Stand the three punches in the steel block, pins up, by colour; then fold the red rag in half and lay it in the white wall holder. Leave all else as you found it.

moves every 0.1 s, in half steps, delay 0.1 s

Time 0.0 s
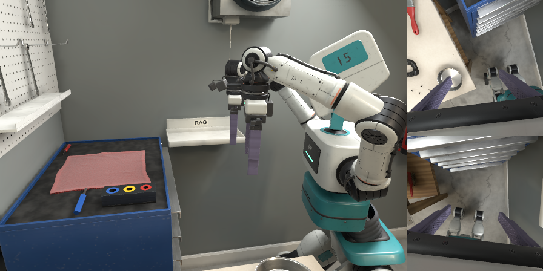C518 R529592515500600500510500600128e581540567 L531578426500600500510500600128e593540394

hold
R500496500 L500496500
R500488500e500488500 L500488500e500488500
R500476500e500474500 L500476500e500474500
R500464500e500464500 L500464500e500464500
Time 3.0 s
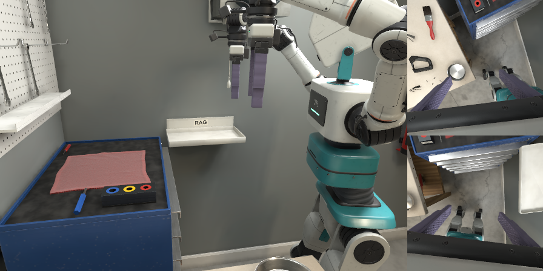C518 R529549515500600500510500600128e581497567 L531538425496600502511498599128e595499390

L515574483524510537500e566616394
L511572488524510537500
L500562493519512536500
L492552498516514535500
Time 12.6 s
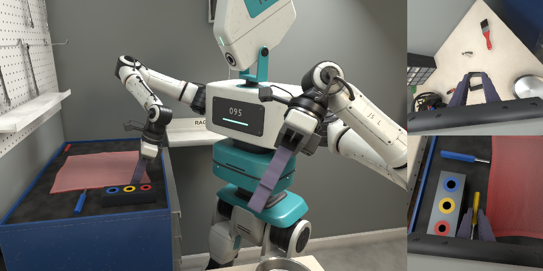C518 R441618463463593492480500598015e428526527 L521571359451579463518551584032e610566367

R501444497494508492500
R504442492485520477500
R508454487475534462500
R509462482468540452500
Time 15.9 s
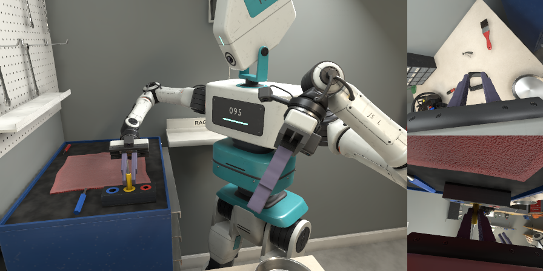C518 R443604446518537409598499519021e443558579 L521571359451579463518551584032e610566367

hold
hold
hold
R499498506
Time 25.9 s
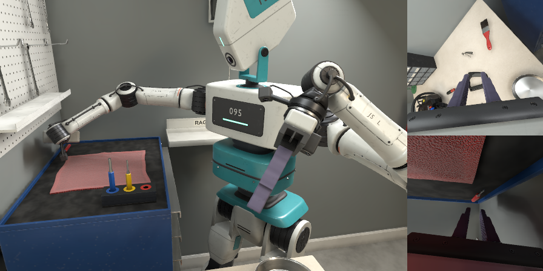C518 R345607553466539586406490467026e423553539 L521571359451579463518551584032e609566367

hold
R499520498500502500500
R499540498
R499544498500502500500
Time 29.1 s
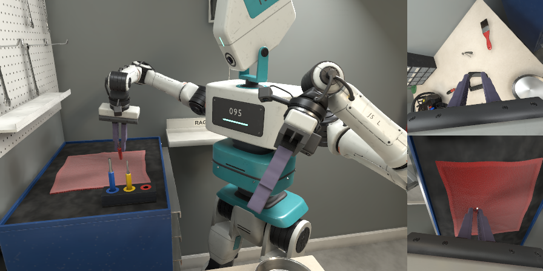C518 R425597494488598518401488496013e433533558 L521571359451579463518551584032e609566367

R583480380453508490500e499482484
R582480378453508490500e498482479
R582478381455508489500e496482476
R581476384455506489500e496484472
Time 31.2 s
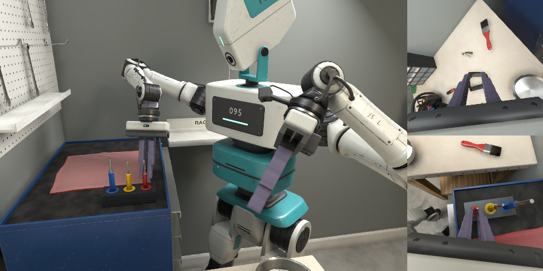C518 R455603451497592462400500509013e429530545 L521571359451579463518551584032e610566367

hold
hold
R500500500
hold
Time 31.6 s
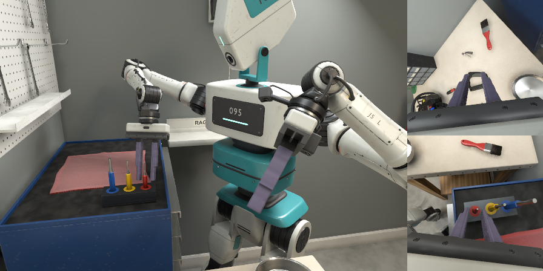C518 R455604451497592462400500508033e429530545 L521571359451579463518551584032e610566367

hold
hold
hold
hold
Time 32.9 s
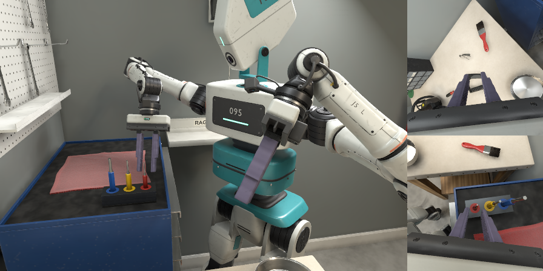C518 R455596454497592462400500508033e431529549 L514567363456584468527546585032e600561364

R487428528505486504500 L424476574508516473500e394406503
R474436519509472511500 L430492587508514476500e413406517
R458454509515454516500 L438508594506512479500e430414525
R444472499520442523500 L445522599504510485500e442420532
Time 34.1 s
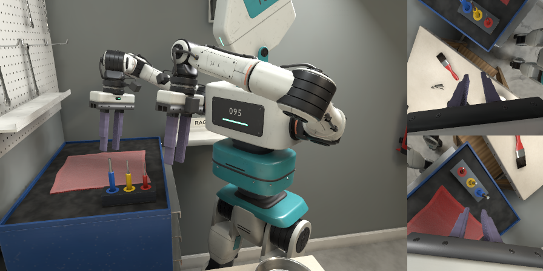C518 R426582457488598485441481421033e430525542 L480574417487598484558520579032e546524381

hold
hold
L498500501 B500500499
B500500493
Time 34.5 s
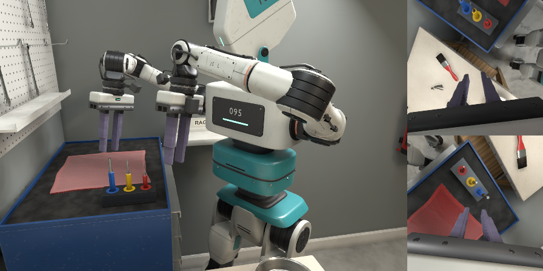C518 R426582457487598485442481421033e430525542 L480574417487598485558520579032e546524381

B500500483
R498500501 L500500500 B500500471
R498500504 L498500501 B500500459
L498500501499502498500 B500500449
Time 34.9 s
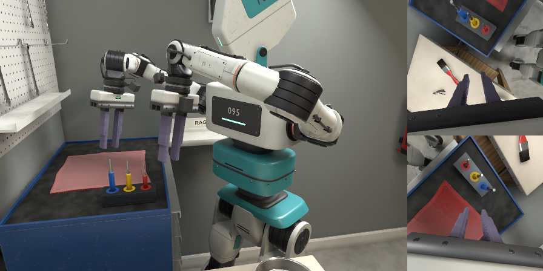C518 R424582465486598486437480425033e433525548 L475574422486598486563520575032e540524381

B500500440
L499500503500500500500 B500500434
B500500429
R501500502500502500500 B500500426
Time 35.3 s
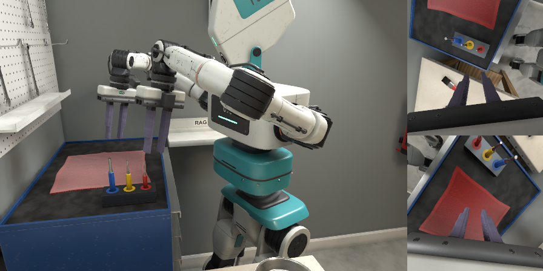C518 R421582491484598489424480438033e445525568 L463574438484598489576520561032e520524385

B500500426
B500500428
B500500431
B500500436
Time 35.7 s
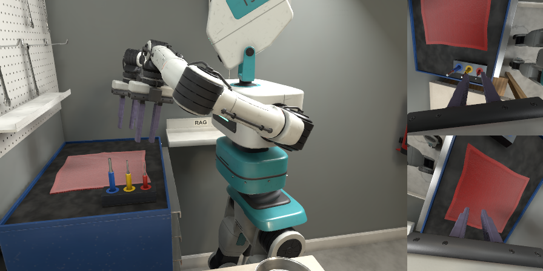C518 R424582520482598493411480458033e466525591 L453574460482598492588520542032e496524395

B500500444
B500500453
R499500498 L501500497 B500500463
B500500474
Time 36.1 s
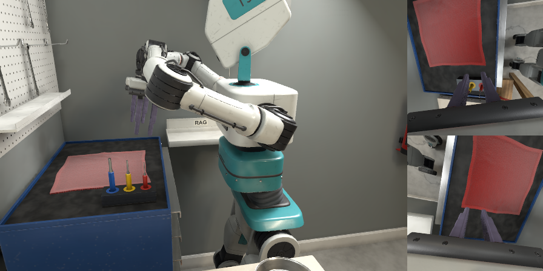C518 R431582541481598496406480473033e485525604 L449574476481598495594520527032e480524407

R499500498 B500500487
R499500496500498500500 L501500497
hold
hold
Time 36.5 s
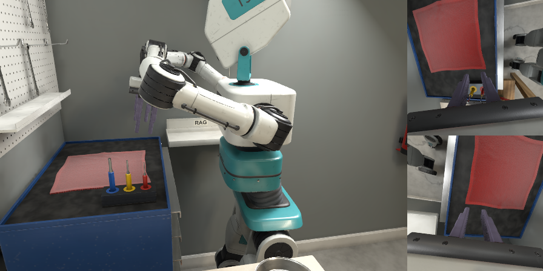C518 R432582545481598496405480476033e490525607 L449574479480598496595520524032e476524410

hold
hold
R502532499502500489496 L502528499501500494496
R503568498504500481500 L503558498503500486500
R503596498504500478500 L502584499504498481500
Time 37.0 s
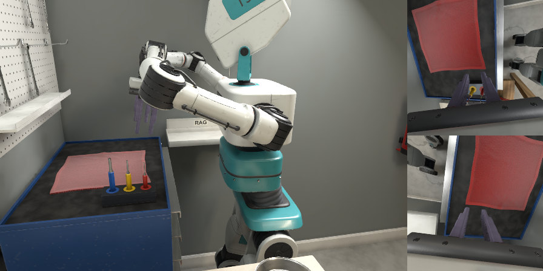C518 R433585544484599497404484476033e488525606 L449577479482598497595518524032e475526409

R503606498504500481500e467526483 L503598501504498481500
R502588499503498486500e474520486 L504602499503500486500
R502560499500500493500 L504596499502500489500
R502530499501500497500 L504574499502500492500
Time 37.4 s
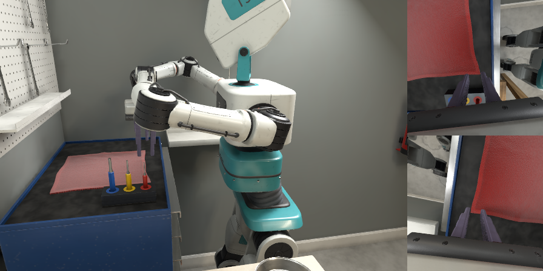C518 R433606544499600500403499475029e481531602 L450597479496600499597505525032e472539407

R501510502500500500500 L502550499501500494500
R500500500 L500524500
L500508500
hold
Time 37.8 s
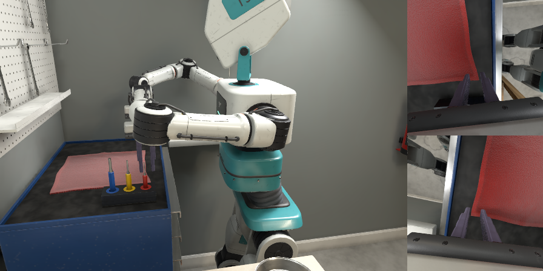C518 R434610544500600500403500475029e480533602 L450610479500600500597500525028e470546407

hold
R500520500 L499518498e501502497
R499538498 L496538498
R500538500 L497538499
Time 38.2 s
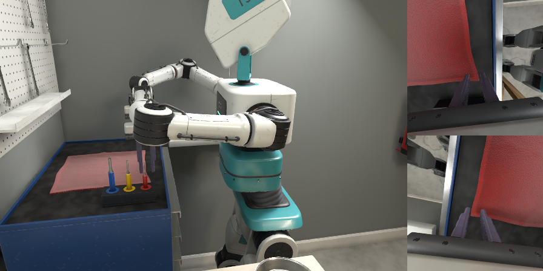C518 R434611544500600500403500475029e480533602 L450611479500600500597500525028e470546407

R500530500 L499528498
R500522500 L500520500
R500516500 L500516500
R500508500 L500510500
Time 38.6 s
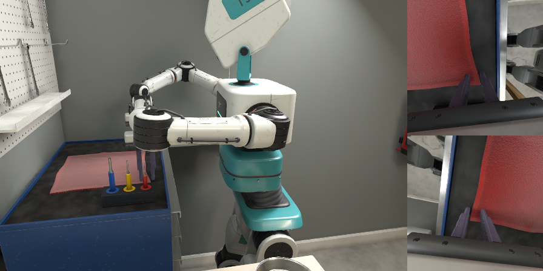C518 R434618544500600500403500475029e478536602 L450618479500600500597500525028e470550406

hold
R500506500
R500506500502500499472 L500504500500500500472
hold
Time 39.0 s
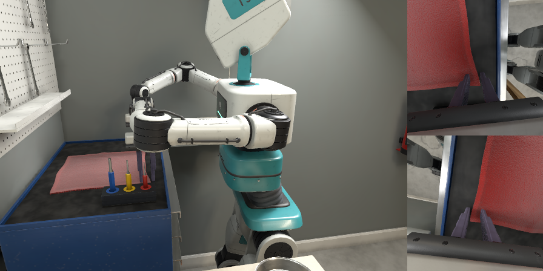C518 R434619544499600500403499475028e479536602 L450619479500600500597500525028e470550406

hold
hold
hold
hold
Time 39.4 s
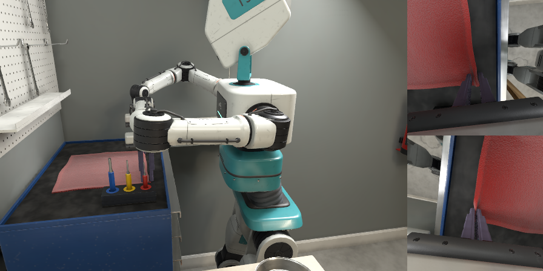C518 R433619544499600500403499475004e478536602 L450619479499600500597501525008e470550406

hold
hold
R497480499 L496478498
R492452498499500498500e503478493 L492452498
R483436497 L482438498
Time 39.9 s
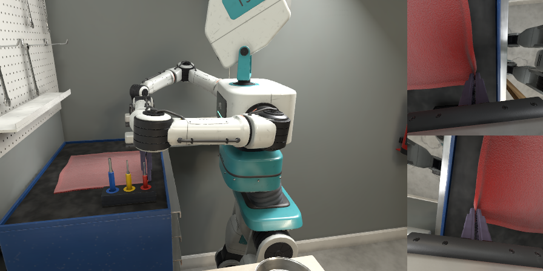C518 R433617544500600500403500475004e478536602 L450617479499600500597501525004e470549406

R474434493499500503500 L472434494499502503500
R455432489498500508500 L455430489497500507500
R436430487498500511500 L438430486498500511500e505458511
R422438484497500514500e485476467 L424438483496500515500e506462513
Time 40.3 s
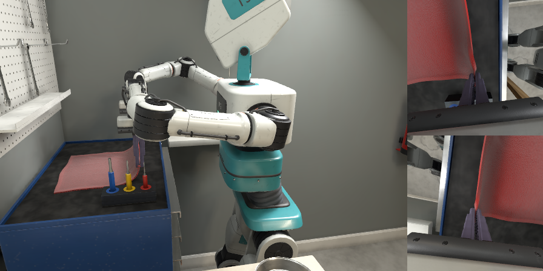C518 R426603542497600499403497475004e478530599 L443602477497600499597503525004e471542408

R411450482495500518500e481482464 L412452479495500518500e503472515
R402470479496500522500e478494467 L404470478496500522500e500484514
R399490478495500525500e476504468 L400488475495500525500e498494511
R402508479495500525500e477512472 L402508476494500523500e496504512
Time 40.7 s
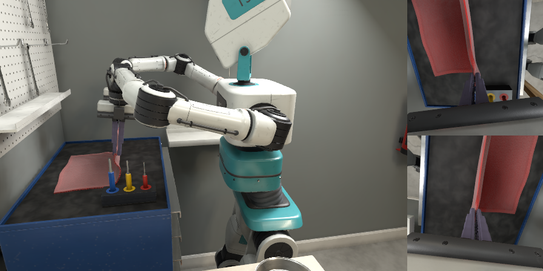C518 R407591538485599496404485476004e473527591 L424591473485599496596516524004e471536411

R410522480494500523500e477520477 L410522480494500523500e493512512
R422536484494500521500e481524482 L422536484494500521500e493520507
R433544487496500519500 L435546485495500518500e493526504
R441550487497500517500 L442552485497500517500e494526502
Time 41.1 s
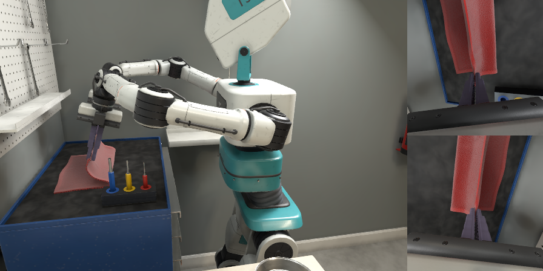C518 R388595534470595492408469476004e468531584 L404595468470595492592531523004e470538414

R445554489496500515500 L446556488497500517500
R447558489496500515500 L447556489497500517500
R450554490497500514500 L450556490497500514500
R458542492498500511500 L460546490498500511500
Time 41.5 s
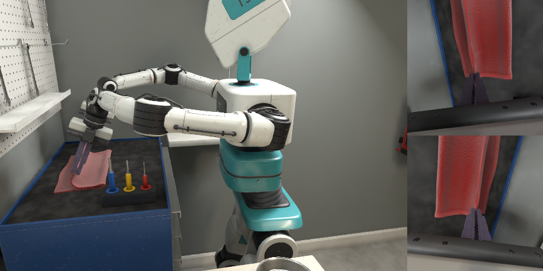C518 R375607531460591489412458477004e464538581 L392607465459591489588542522004e468545415

R468530492498500511522 L470532491498500508522
R483516497 L483516497499500506500
R496506501 L496506501
hold
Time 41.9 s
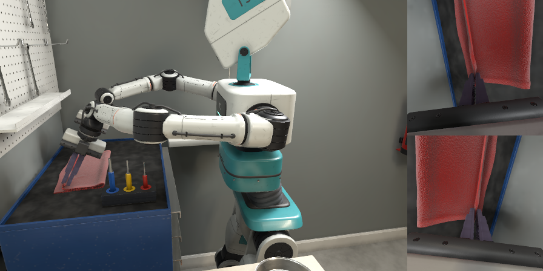C518 R368614529454588488415452478016e461543578 L385614464454588488585548522004e467549417

hold
hold
hold
hold
R514480503501500494504 L511480502502500496504
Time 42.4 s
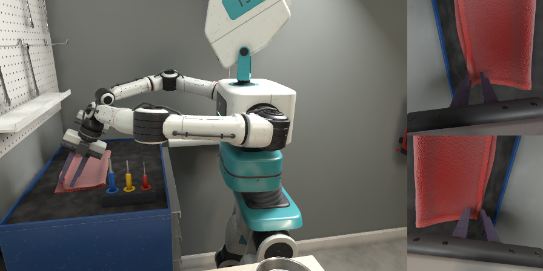C518 R368614529453588488415452478026e461543578 L385614464453588488585548522026e467549417

R529460507502500489500 L528460506503500491500
R551458512504500481500e512464507 L554458512504500481500
R574474518509500470500 L574472518506500470500
R590496520512500461500 L588496521510500460500
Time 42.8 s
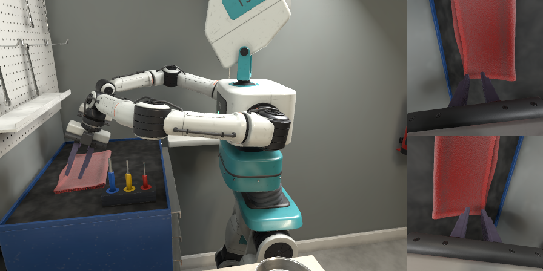C518 R377607531463593490410462477030e463539579 L394607466463593491590538523030e468546416

R597514520511500455500 L595514521512500456500e498502501
R582516515508500461500 L579516517511500462500
R557512510507500474500 L555510511506500472500
R530508506504500485500 L530506506503500486500
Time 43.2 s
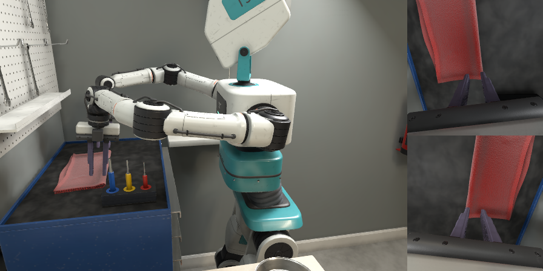C518 R395609535491600497404490475030e463537579 L412609470491600498596509525030e468546415

L508504502501500494500
hold
hold
R499520506502502496500 L496518508501500497500
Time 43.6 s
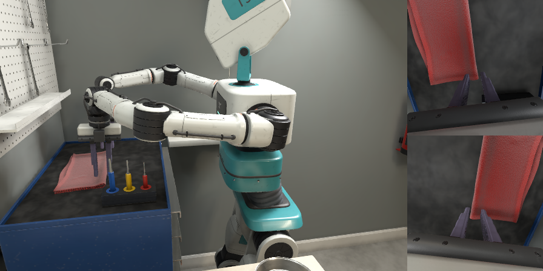C518 R397610536495600498403495475030e463537578 L414610470495600499597505525030e468547416

R498538511504502492500 L492536513503502493500
R497538509503502493500e490514485 L492538510503502493500
R498528504 L496530505
R500520500500500500500 L499520503500500500500
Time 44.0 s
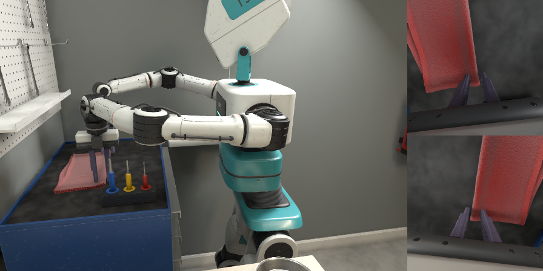C518 R397616537500600500403500477030e461540576 L413616472500600500597500524030e467551419

R501518502 L500516500
L500510500
R500508500
hold
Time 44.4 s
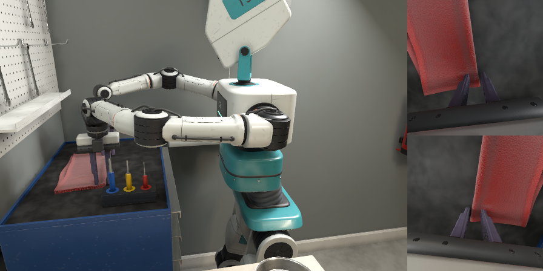C518 R397618537499600500403499476030e461541576 L413618473499600500597501524030e467552420

R500508500501500497470 L500508500499500498470
hold
hold
hold
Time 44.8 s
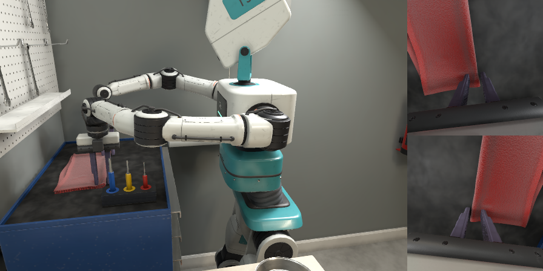C518 R397618537499600500403500477030e461541576 L413618473499600500597501524030e467552420

hold
hold
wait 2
R504478502498500508500 L501476502498502508500
R507444503495502518500 L502444503495502518500
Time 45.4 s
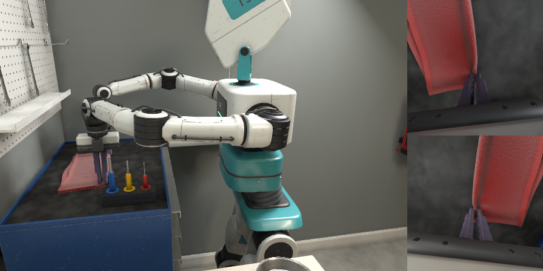C518 R397618537499600500403499477008e461541576 L413618473499600500597501524007e467552420

R512418504493504526500e543448561 L504420499493504526500e512446471
R517408501494506530500 L504410495494506530500
R531414492494514530500 L499416484495514532500
R543428481493522533500 L491426472495522532500
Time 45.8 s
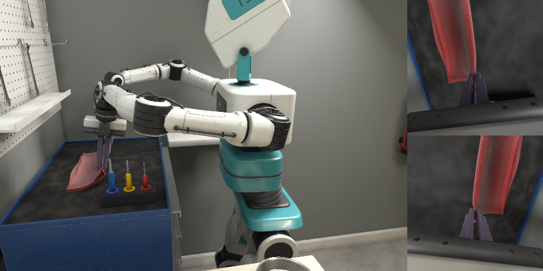C518 R399602538480598497404480480008e470532588 L413602473480598496596520520006e469542414

R555442471496528534500 L486440464496528534500
R566452461499534532500e531452503 L484452458499534534500
R569460452501538531500e516442473 L483460453500538533500
R572466445503540529500 L482464454502538532500
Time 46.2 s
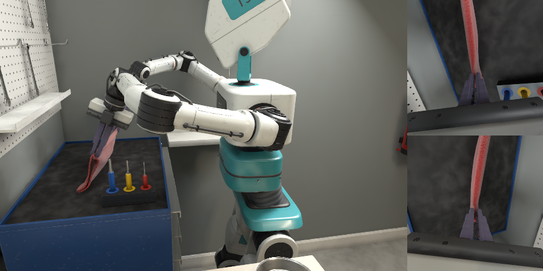C518 R411588532455589501411455500007e480522596 L411589465455589501589545500006e476537398

R575470443505540530500 L481468460505540530500e555518413
R573472440507540529500 L482472462507540529500
R571472436509540528500 L484474465510540529500
R568474436510540527500 L485474469512538528500
